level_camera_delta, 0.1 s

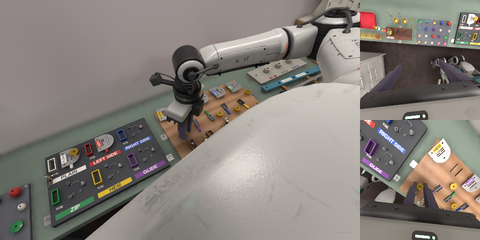R 17 479 322, 0 100 0, 49 0 87, 23. L -505 204 -144, 0 100 0, 74 0 67, 128. Base. Head -42 52. Camera 508, 0 79 61, 100 0 0

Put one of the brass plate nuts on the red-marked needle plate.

R495473500500491500496 L500500500 B500500500
